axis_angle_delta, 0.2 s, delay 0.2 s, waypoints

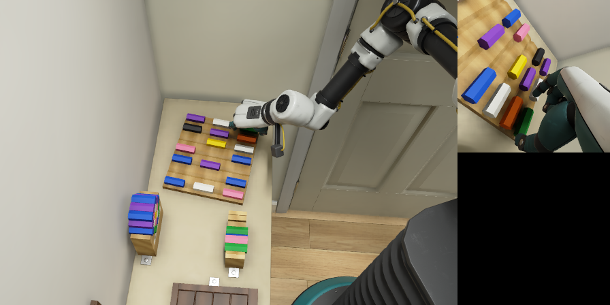R 243 -596 63, -16 -29 -94, 87 -50 0, 42, tips 15 8 124, 15 85 126, 6 44 74, -10 40 66, -22 39 60. Camera 533 33 1040, -19 -50 -85, -95 32 2

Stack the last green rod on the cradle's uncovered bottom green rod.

position: -1.5 -2.5 -0.8; rotation: 0.31 -0.03 -0.95 0.7; gripper: 4.2; thumb: 0.0 0.0 0.0; index: 0.0 0.0 0.0; middle: 0.0 0.0 -0.1; ring: 0.0 0.1 -0.1; little: 0.0 0.0 0.0
